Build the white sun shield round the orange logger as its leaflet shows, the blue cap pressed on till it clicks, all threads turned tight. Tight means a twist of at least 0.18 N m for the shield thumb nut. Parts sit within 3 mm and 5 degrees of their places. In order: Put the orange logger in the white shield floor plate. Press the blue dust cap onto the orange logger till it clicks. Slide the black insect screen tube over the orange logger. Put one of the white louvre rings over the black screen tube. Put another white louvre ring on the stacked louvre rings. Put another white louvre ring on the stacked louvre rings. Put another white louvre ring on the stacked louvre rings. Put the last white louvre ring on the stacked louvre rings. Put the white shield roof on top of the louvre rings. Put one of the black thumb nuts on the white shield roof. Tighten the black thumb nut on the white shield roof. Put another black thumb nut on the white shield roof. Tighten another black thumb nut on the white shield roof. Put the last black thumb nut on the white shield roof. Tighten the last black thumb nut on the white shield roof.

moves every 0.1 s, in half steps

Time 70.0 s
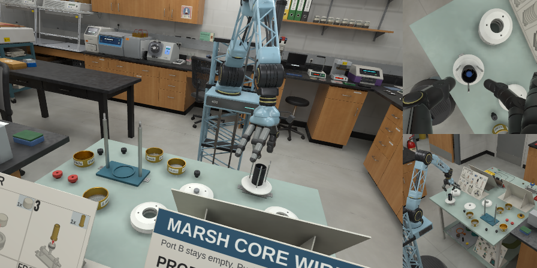C526 R573609451511598485427498432056t500460676i530621660m500538678r470624657e558466550

Rt500483505i500493505m500517504r500490508
Rt500469505i500487510m500532504r500478516
Rt500458500i500480512m500544499r500473517
Rt500463496i500484509m500532497r500476513
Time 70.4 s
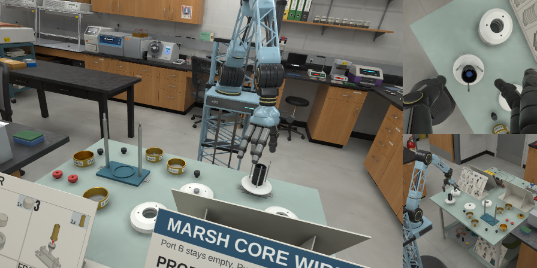C526 R573609451511598485427498432114t500432681i530606671m500569683r470606671e558466550

Ri500490505m500521496r500485507
Ri500491503m500509497
Rt500494498
Rm500501499
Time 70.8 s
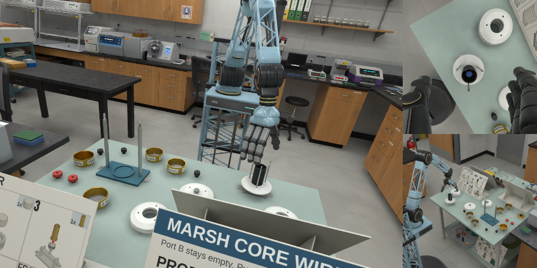C526 R573609451511598485427498432153t500409677i530591678m500590678r470591678e558466550

R501504491501508498500t500502499i500495500m500497500r500496500
R504512477504522498500t500505500i500495500m500495500r500495500
R510522459504538498500i500495500m500495500r500495500
R514526448503548499500t500503500i500495500m500496500r500495500
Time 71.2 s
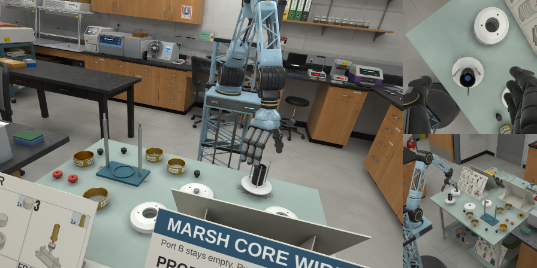C526 R574611447511598485418500443149t500412676i530585678m500585678r470586678e561469546

R517530440501558498500t500503500i500496500m500496500r500495500
R517534436500564496500t500503500
R517536431501566494500t500501500i500501500m500501500r500501500
R516536428503566495500t500502500i500498500m500499500r500499500
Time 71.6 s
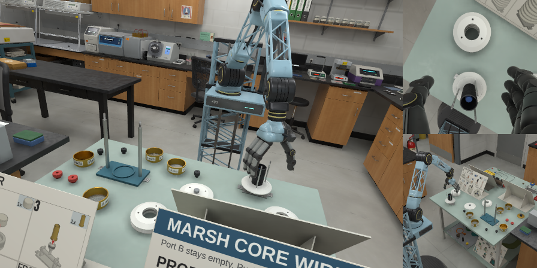C526 R577618434507598484402504482143t500415677i530581678m500581678r470581678e571477536

R516536428504566493500t500500499i500499500m500499500r500500499
R518536429506566494500t500500499i500499500m500499500r500499500
R516534428510566494500t500505501i500498501m500498501r500498501
R516534428514566496500t500501500i500501500m500501500r500501500
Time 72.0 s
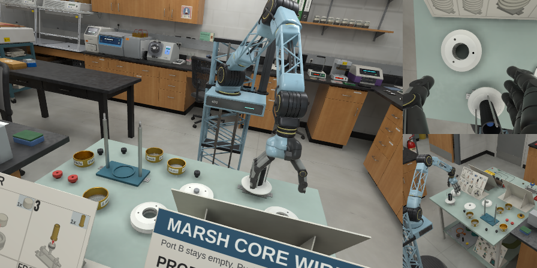C526 R580624422504599486403507524141t500416676i530580678m500581678r470581678e582491524

R514534432517562498500
R515532439516556500500m500501499r500501499
R511526449512548503500
R508522458508538502500
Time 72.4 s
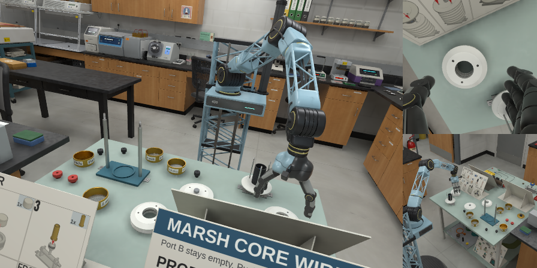C526 R584631408500600498424501566141t500417676i530581678m500581678r470581678e589510512

R506514474503524502500
R502506489500510500500
hold
hold
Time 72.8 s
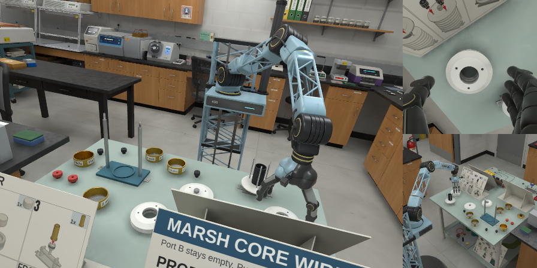C526 R584633404499600500432500574141t500417676i530581678m500581678r470581678e590516509

hold
R500500500500500500500
hold
R500510500
R502528501
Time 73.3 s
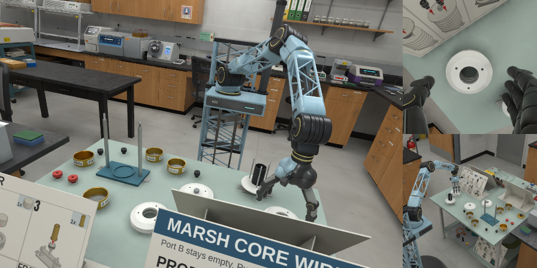C526 R584634404500600500432500573141t500417676i530581678m500581678r470581678e590516509

R501542503
R499548502
R499542502
R500534500
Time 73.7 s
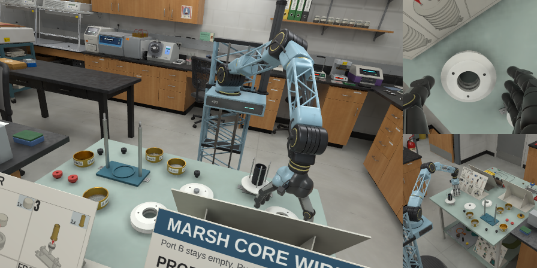C526 R584642404499600500432499573141t500417676i530581678m500581678r470581678e591520507

R502522501
R500510500
hold
hold
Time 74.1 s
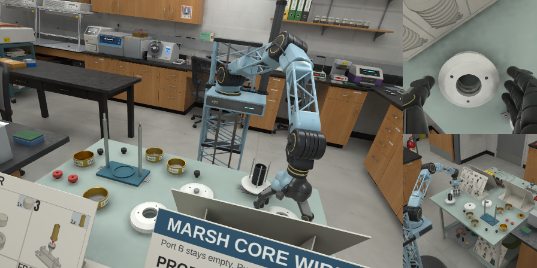C526 R585645404499600500432500573141t500417676i530581678m500581678r470581678e591522506

Rm500499500r500498500
Rt500504499i500497499m500496500r500495500
Rt500507499i500494499m500493500r500492500
Rt500510500i500491500m500490500r500490500
Rt500509500i500490500m500489500r500489500
Rt500508500i500489500m500489500r500489500
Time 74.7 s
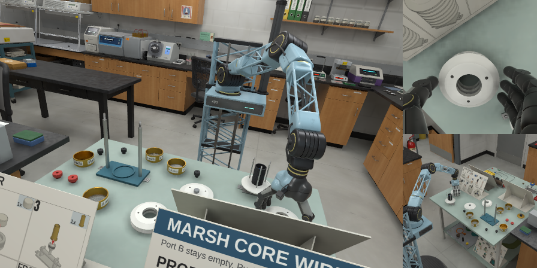C526 R585645404500600500432500573122t500426676i530572678m500571678r470569678e591522506

Rt500494500i500489500m500499500r500494500
Ri500495500m500501500r500494500
Ri500494500r500495500
Rt500507501i500498501m500496501r500497501
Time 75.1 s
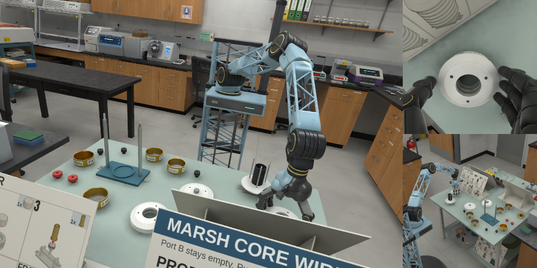C526 R584645404500600500432500573127t500420676i530562678m500570678r470561678e591521506

Rt500515502i500495501m500492501r500495501
Rt500521502i500493501m500489501r500493501
Rt500518501i500492500m500490501r500491500
Ri500491500m500489501r500490500
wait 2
R500496500
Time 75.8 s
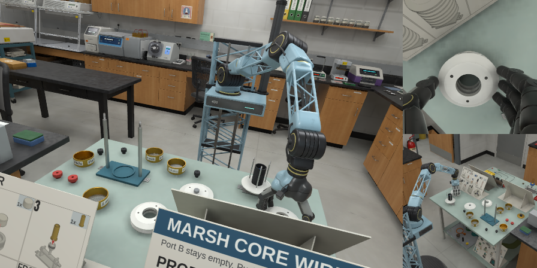C526 R584645404499600500432500573118t500426676i530560678m500568678r470560678e591522506

R500476500
R500452500
R500424500
R501414503
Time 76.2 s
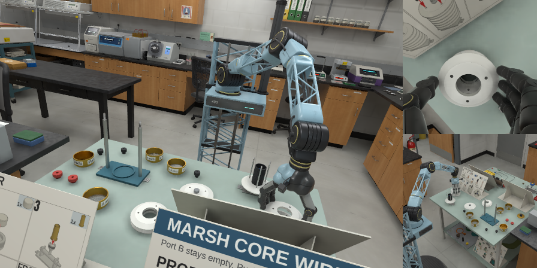C526 R585637404500600500432500573118t500426676i530560678m500567678r470560678e590517508

R500412500500492500500
R498418503500484500500
R496426511496470500500
R492434525488458500500
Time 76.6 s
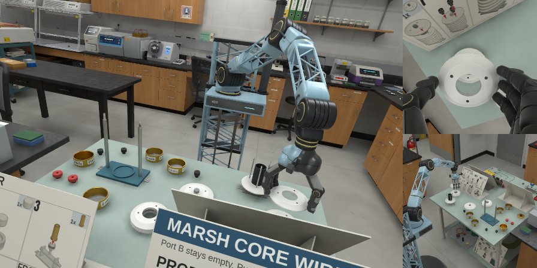C526 R584620405500600498424501566118t500426676i530560678m500567678r470560678e589507514

R485442549483448502500e503408569
R477450567479442504500e517402586
R471462585483438506500e501404589
R466472594488434509500
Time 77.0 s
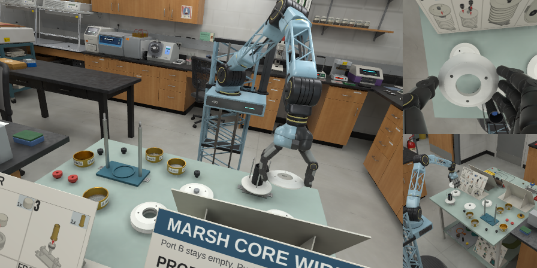C526 R581610417501599485405506530118t500426676i530560678m500567678r470560678e589488529

R461480598496432511500
R466484598500432512500
R468484597507432511500
R466486594515434511500
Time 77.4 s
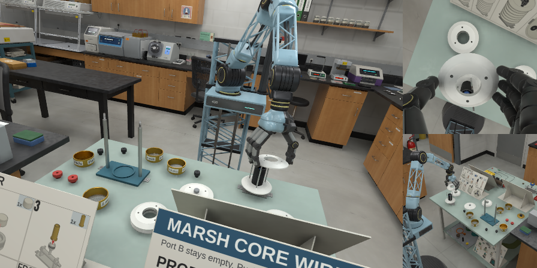C526 R573607437501599484402498482118t500426676i530560678m500567678r470560678e579473543

R466488589520436509500
R470492582523440509500
R473502570520448505500
R479514555514456504500
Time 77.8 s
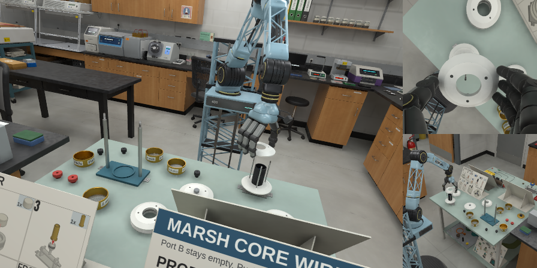C526 R567605454500600496418498443118t500426676i530560678m500567678r470560678e572467550

R487528534509470501500
R494532515504484500500
R498524503
hold
